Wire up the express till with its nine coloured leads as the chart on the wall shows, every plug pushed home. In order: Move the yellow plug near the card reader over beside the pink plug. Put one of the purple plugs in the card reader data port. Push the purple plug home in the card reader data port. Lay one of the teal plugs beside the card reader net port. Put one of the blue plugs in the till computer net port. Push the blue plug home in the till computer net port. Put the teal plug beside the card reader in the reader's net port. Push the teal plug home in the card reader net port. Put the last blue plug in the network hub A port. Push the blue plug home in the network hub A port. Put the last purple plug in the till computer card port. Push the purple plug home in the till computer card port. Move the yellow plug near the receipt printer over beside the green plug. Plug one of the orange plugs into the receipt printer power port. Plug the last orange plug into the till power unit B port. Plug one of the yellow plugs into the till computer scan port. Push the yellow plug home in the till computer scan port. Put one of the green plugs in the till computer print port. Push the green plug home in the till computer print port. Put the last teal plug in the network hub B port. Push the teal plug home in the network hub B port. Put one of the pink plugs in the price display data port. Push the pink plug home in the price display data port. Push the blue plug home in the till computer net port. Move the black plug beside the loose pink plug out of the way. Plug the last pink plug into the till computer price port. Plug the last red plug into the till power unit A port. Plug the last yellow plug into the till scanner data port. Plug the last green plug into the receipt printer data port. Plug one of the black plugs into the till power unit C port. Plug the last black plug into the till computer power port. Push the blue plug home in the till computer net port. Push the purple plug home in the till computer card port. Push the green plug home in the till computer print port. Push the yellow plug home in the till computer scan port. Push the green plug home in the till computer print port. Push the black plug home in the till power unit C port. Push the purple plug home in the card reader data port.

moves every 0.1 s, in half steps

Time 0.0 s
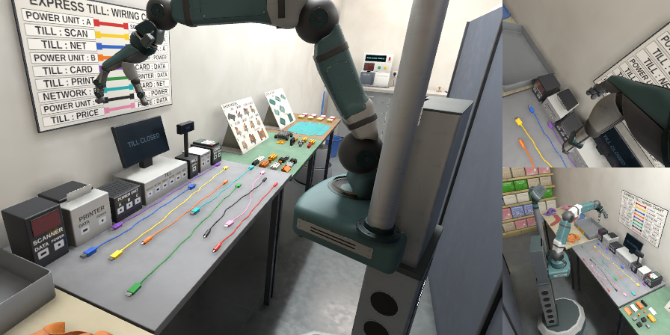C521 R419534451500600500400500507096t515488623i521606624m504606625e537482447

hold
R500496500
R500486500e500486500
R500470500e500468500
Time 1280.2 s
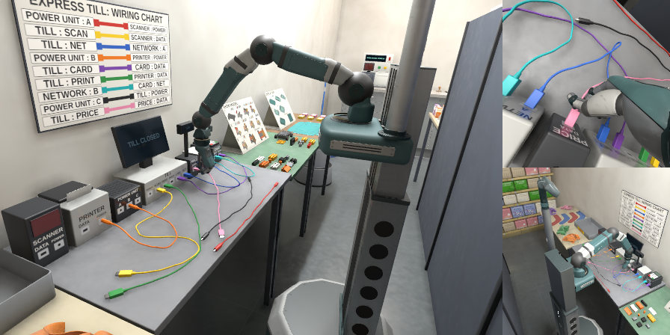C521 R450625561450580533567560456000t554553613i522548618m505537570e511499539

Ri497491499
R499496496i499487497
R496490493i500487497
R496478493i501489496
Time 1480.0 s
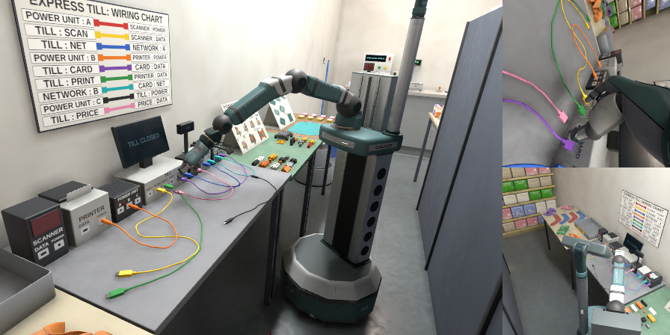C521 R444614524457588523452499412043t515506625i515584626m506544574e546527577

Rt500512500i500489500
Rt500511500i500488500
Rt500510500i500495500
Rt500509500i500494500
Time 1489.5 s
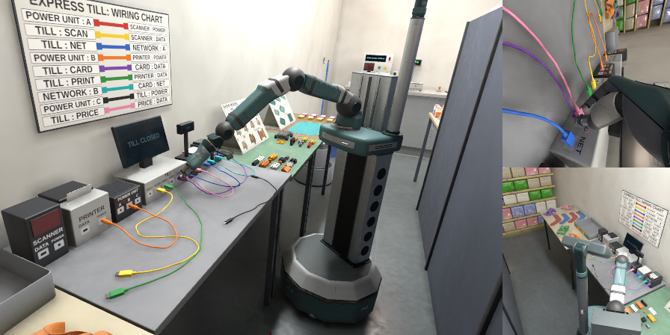C521 R441620537446580527458502409004t515533625i515560627m507544566e544526582

R499506502
R500506500
R500504500
R500504500
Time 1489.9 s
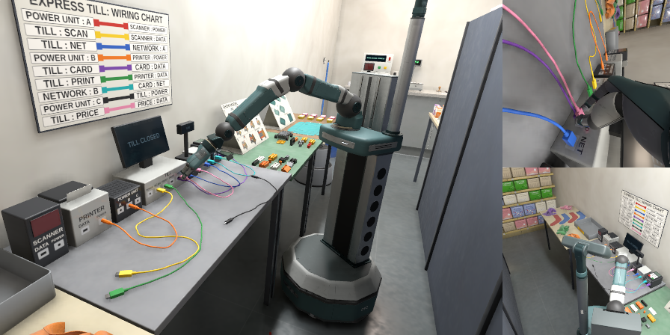C521 R441621537446580527458502409005t514533625i515560627m507544566e544527582

R500504500i502491497m500500501
Rt501510497i502490497
Rt501511496i502489496m500501499
Rt502513496i502488496m500501498
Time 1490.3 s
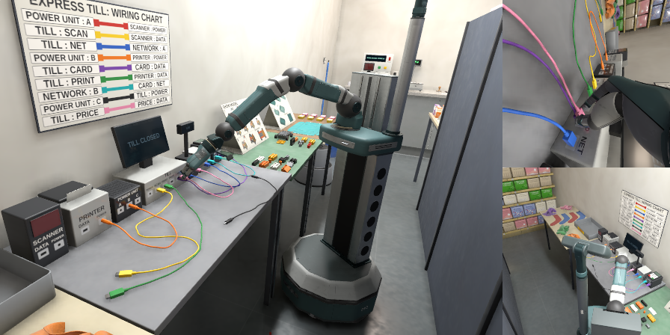C521 R441621537446580527458502409004t514533625i516559627m507544567e544527582

Rt502514496i502487496m500500497
R500504500i502486496m500500498
Rm500500498
R500506500t502514496i502486495
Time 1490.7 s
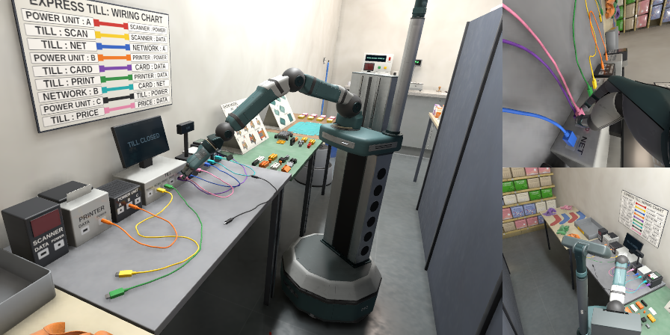C521 R441621537446580527458502409005t514533625i516559627m507545563e544527582

R500508500
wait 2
Ri502488496
Rt502513497i502489497
Rt502512497i502490497
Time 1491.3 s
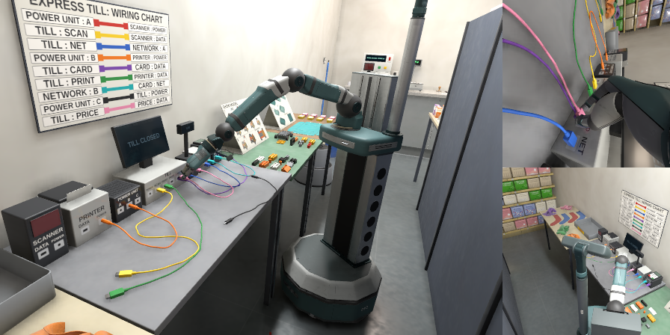C521 R441621537446580527458502409005t514533625i516559626m507545563e544527582

Rt502511497
hold
Rt502510497i501491497m500500501
hold
Rm500500502
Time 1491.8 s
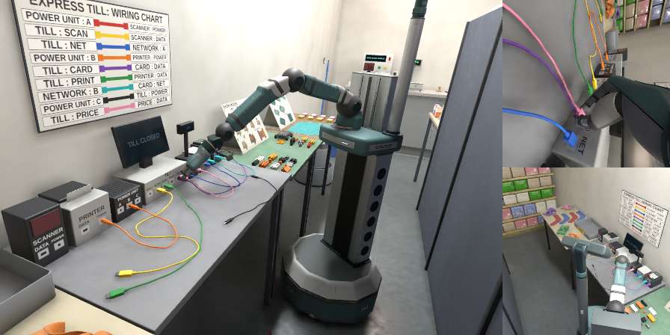C521 R441621537446580527458502409005t514532625i516559626m507545564e544527582

Rt502510498
Rt503514496i502487496m500500502
Rt503522493i503480493
Rt504528489i505474489m500500499
hold
Rm500500498
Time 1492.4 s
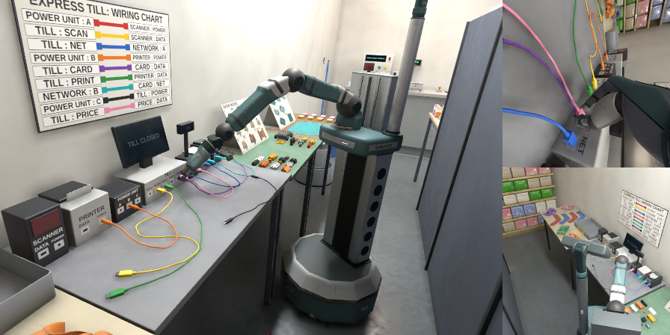C521 R441621537446580527458502409004t514533625i516559626m507545565e544527582

Rm500500498
R502504500
R502500500
R502498500
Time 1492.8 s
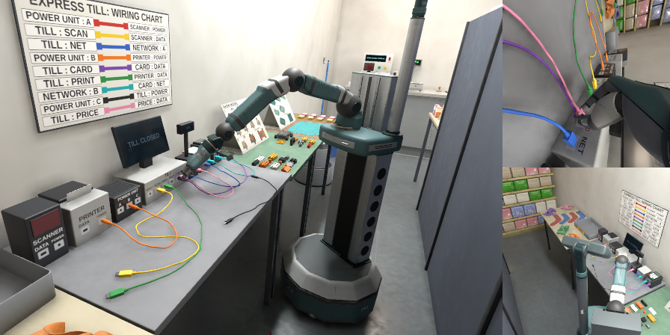C521 R441621537446580527458502409004t514534625i516559626m507545563e544527582

R504494499
R504492499t504522493i504479492
Rt503515496i503486496
Rt503514496i502486496
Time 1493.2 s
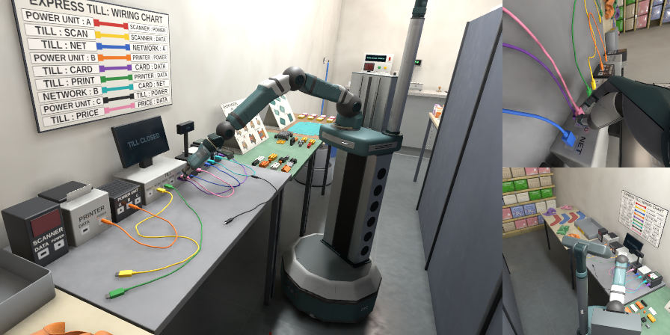C521 R441620537446580527458502409004t515534625i517560627m507545563e545525582

Ri500485495
R500500500
hold
hold
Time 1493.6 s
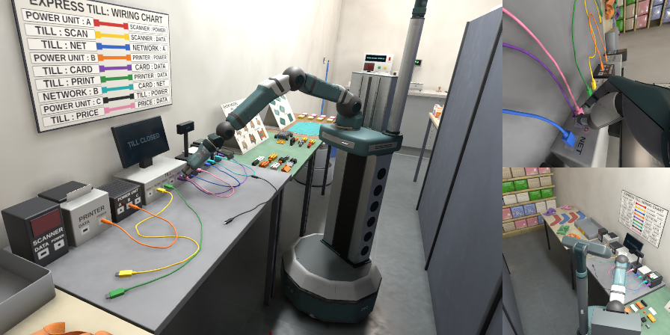C521 R441620537446580527458502409004t516533625i515560627m507545563e545526582

R505494497
R510490491
R504492484500498500500t500514496
R495498481
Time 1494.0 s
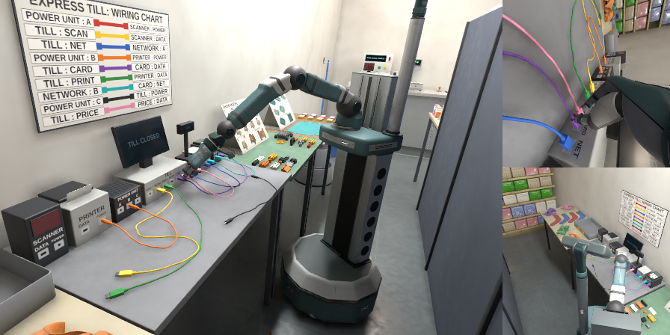C521 R443619535446580526458502409004t516533625i515560627m507545563e545524581

R490502476500496500500
R489502472502496500500
R490504469502496500500
R489506472500496502500
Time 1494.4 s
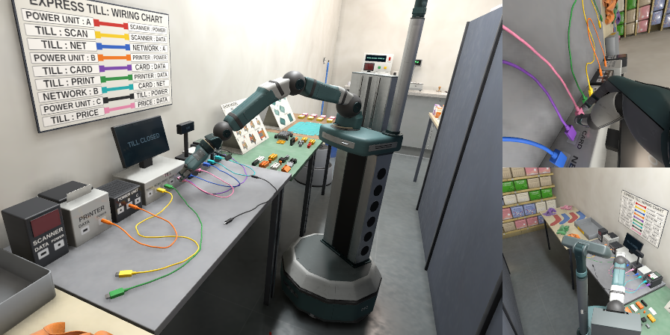C521 R440619528446580525461503408004t516533625i515560627m507545563e545530579

R489510482500496502500
R491514490
R493516496
R494516501500500500500
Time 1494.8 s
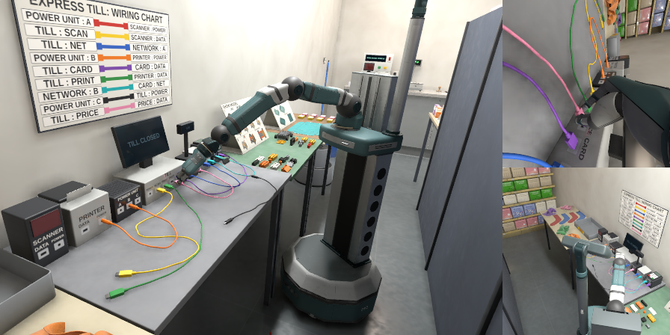C521 R438623526445579525462503407004t516533625i515560627m507545563e543535578

R497508503
hold
R500500500
hold
Rt500516495i503483494
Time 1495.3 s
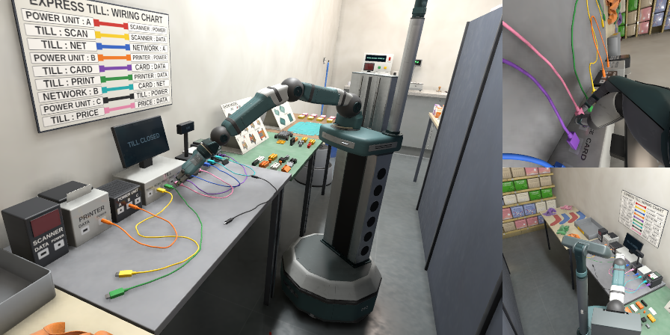C521 R438623527445579525462503408004t516533625i515560627m507545563e543536578

R500500500t501522492i504478491
hold
Ri504478491
Rt502515494
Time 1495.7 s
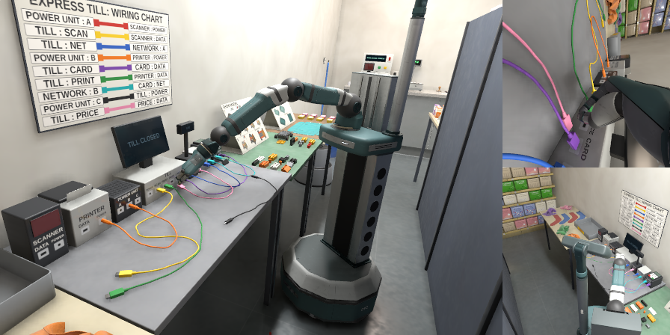C521 R438623527445579525462503407000t515541623i517550624m507545563e543536578

Rt503518492i503483492
Rt501500502i500501502m499499512
hold
Rt500501501i499500501
